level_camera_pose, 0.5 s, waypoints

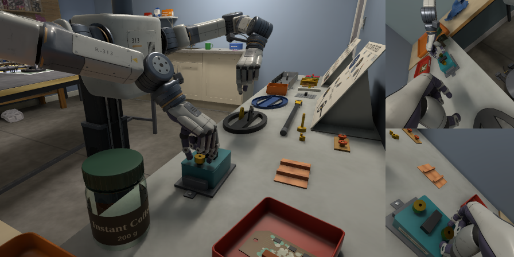R 14 275 535, -1 100 0, 95 1 -32, 20, tips 15 23 124, 15 71 125, 6 44 71, -10 39 63, -22 40 57. L 175 181 861, 0 100 0, 47 0 88, 21, tips 15 -22 124, 15 -72 125, 7 -43 74, -10 -41 66, -21 -39 60. Camera 354, 0 35 93, 100 1 0
R503569384499600500595501468020t500500500i500500500m500500500r500500500l500500500 L544545465500600500547500588021t500500500i500500500m500500500r500500500l500500500

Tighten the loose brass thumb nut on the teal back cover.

R504569384500600501600500509020i500499500m500500503r500500502l501499502 Lt500501500r500500499
